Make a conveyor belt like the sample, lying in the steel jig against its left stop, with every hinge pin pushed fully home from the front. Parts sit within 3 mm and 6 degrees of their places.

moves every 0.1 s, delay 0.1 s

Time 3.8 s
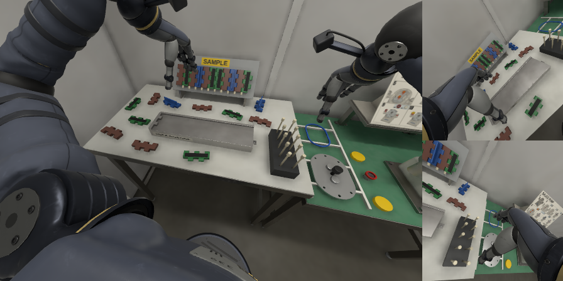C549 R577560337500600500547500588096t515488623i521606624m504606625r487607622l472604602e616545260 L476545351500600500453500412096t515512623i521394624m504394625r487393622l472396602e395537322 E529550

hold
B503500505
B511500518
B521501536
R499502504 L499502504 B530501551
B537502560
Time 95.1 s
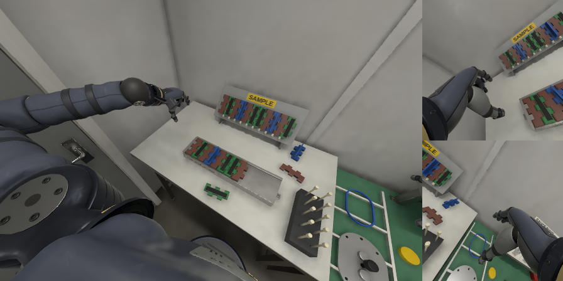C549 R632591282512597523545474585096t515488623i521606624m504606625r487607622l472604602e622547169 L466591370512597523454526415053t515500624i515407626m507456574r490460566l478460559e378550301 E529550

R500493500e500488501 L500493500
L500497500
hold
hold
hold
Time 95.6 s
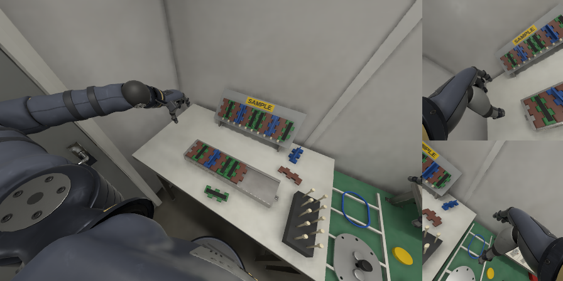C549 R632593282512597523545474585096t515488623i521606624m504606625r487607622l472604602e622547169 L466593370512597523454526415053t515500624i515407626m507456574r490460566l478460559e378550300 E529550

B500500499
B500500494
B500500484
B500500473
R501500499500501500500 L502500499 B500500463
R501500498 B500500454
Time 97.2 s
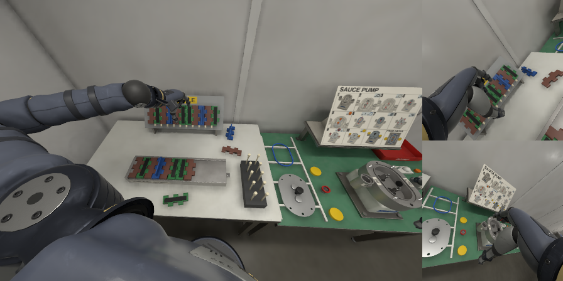C549 R632593281512597523546474585096t515488623i521606624m504606625r487607622l472604602e622546169 L467593370512597523454526415053t515500624i515407626m507456574r490460566l478460559e378550301 E529550

L500500500 B500500429
B500500435
B500500443
R499500500 B499500451
B499500459
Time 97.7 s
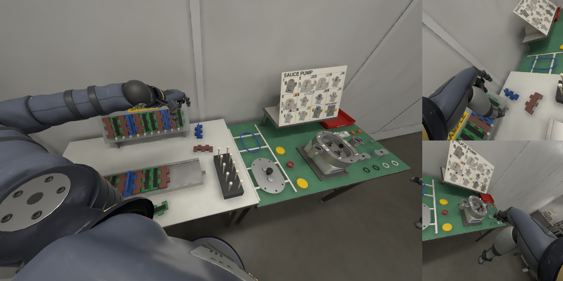C549 R632593281512597523546474585096t515488623i521606624m504606625r487607622l472604602e621546167 L467593370512597523454526415053t515500624i515407626m507456574r490460566l478460559e379550303 E529550

L498500500 B500500469
R499499501 B500500480
B500500490
R499500502 L498500500
hold
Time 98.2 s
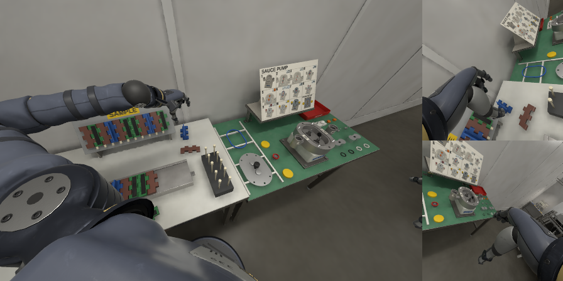C549 R632593281512597523546474585096t515488623i521606624m504606625r487607622l472604602e622546169 L467593370512597523454526415053t515500624i515407626m507456574r490460566l478460559e378550301 E529550

hold
hold
L501500500
hold
hold
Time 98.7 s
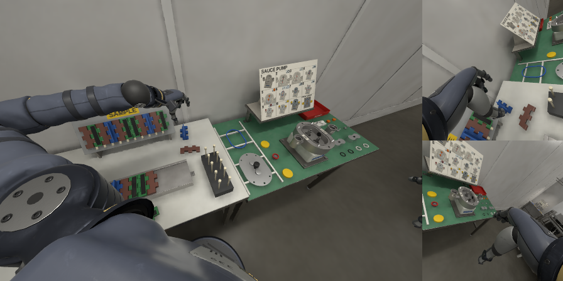C549 R632593282512597523546474585096t515488623i521606624m504606625r487607622l472604602e622547169 L466593370512597523454526415053t515500624i515407626m507456574r490460566l478460559e378550301 E529550

hold
E512501
E538503
E571505
E595507
E602507
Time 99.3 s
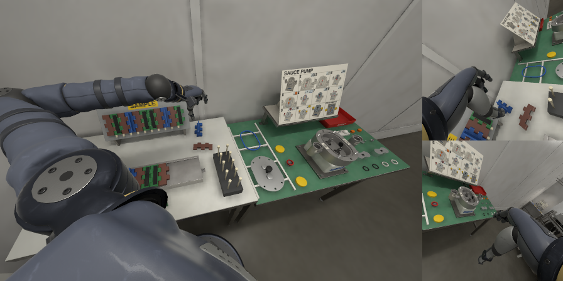C550 R638593257516597520560474575096t515488623i521606624m504606625r487607622l472604602e609546148 L492593374516597520440526424053t515500624i515407626m507456574r490460566l478460559e392549321 E539551

E588506
E557504
hold
hold
hold
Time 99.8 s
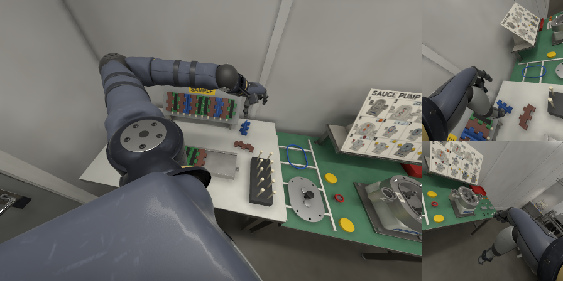C552 R638592206522597513583474549096t515488623i521606624m504606625r487607622l472604602e572546115 L543592367522597513417526451053t515500624i515407626m507456574r490460566l478460559e431549354 E560552

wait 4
Lt500501500i501498500m499500504
Lt500505500i503494500m499495522
Lt500509499i506491499m498472543
Lt500511499i506491499m499449544
Li505493499m499449528
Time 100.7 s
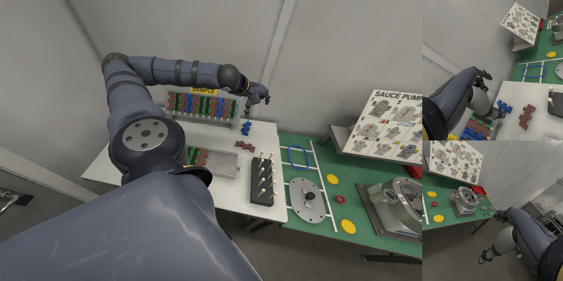C552 R638592205522597513584474549096t515488623i521606624m504606625r487607622l472604602e571546114 L544592367522597513417526451063t515504624i518401626m505452598r490460566l478460559e432549354 E560552

Lm503462508
Lm502481501
hold
hold
L501500502500497500500t500487502i501509501m500510500
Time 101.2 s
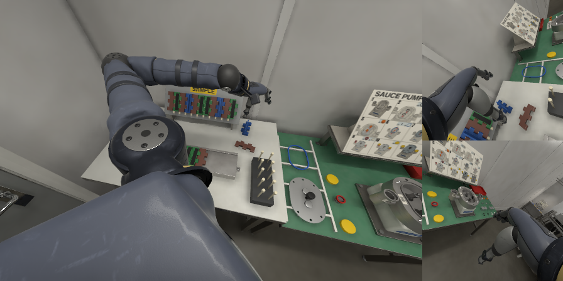C552 R638592205522597513584474549096t515488623i521606624m504606625r487607622l472604602e571546114 L544592367522597513417526451096t515512623i523395625m506394626r490460566l478460559e432549354 E560552

L502502504499492500500t500484502i501512501m500512500
L503507507498486500500t500485500i500512500
L505513511497479500500t500491499i500510499m500511499
L507519515496473499500t500491500i500510500m500511500
L509524517496468499500t500487500i500512500m500512500
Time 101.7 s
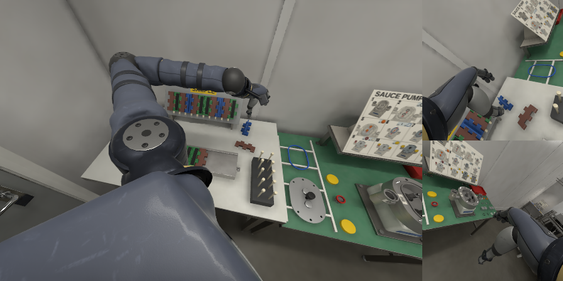C552 R638592205522597513583474549096t515488623i521606624m504606625r487607622l472604602e572546114 L545595370520597514428524435071t515495624i524410625m506407626r490460566l478460559e437550357 E560552

L509526518496466499500t500487500i500513500m500512500
L509527518496466498500t500490500i500512500m500512500
L508527518497466497500t500491500i500512500m500512500
L508528517497465497500t500492500i500505500m500510500e546512507
L508529517497465497500t500498500i500505500m500505500e546513504
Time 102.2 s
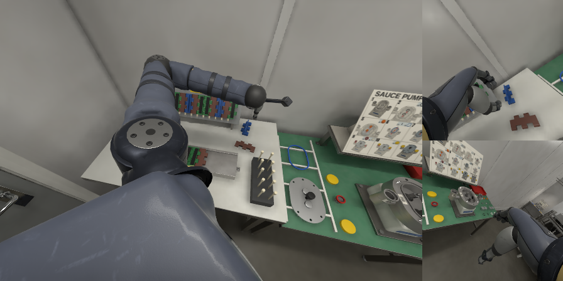C552 R638592205522597513584474548096t515488623i521606624m504606625r487607622l472604602e571546114 L549609380514598517480519404037t515479624i524428626m506426625r490460566l478460559e458555364 E560552

L508529518498466497500t500497500i500502500m500503500e544514501
L508530518499466496500t500497499i500504499m500502499e542516498
L508530518499466495500t500498500i500501500m500501500
L508531517499466495500
L508531517500466496500
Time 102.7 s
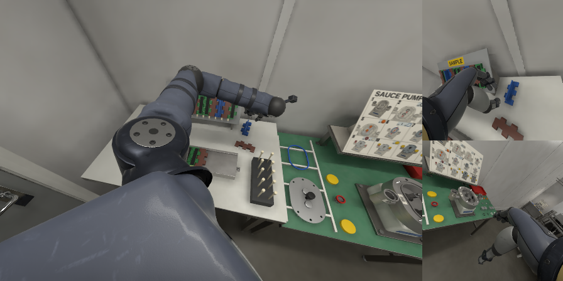C552 R638592205522597513584474548096t515488623i521606624m504606625r487607622l472604602e571546114 L553625390510597520543514411025t515473624i524434625m506433625r490460566l478460559e481563364 E560552

L509533517501466496500
L509534517502467495500
L507534515502471496500
L505531514502477497500
L500521513501487498500
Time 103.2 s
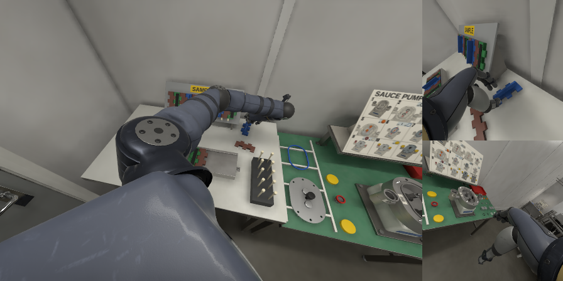C552 R638592205522597513584474548096t515488623i521606624m504606625r487607622l472604602e571546114 L557643399503597526587510452026t515474624i524433625m506432625r490460566l478460559e504576355 E560552

L496510514501495499500
L494503512
L496501507
L498500504
hold
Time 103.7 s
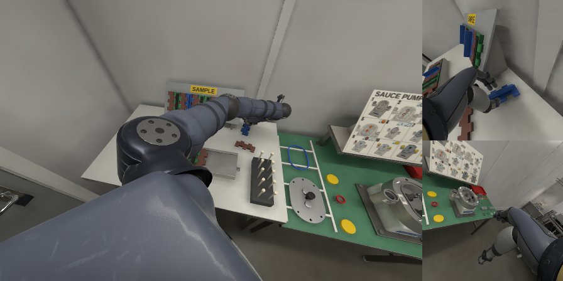C552 R638592205522597513583474549096t515488623i521606624m504606625r487607622l472604602e572546114 L556649404502596527593509464026t515474624i524433625m506432625r490460566l478460559e511579351 E560552

hold
hold
hold
hold
hold
L496507502e502499501
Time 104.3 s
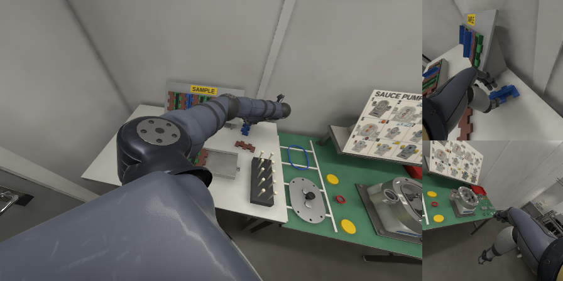C552 R638592205522597513584474549096t515488623i521606624m504606625r487607622l472604602e572546114 L556649405502596527593509463026t515474624i524433625m506432625r490460566l478460559e510579351 E560552

L493514504e501503499
L493516505
L495516504
L496514504
L496512503
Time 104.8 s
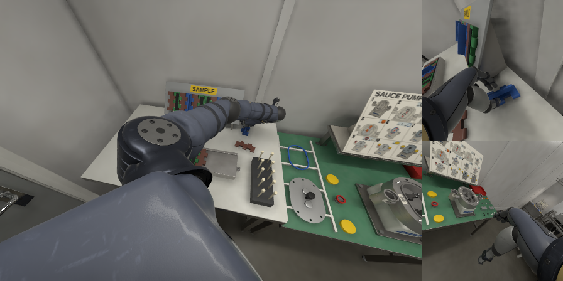C552 R638592205522597513584474549096t515488623i521606624m504606625r487607622l472604602e572546114 L553656407502596527593509463026t515474624i524433625m506432625r490460566l478460559e511581350 E560552

L497508501
L498504501t500496500i500505500m500504500
Lt500495500m500505500
Lt500495500i500506500m500505500
Lt500495500i500506500m500505500
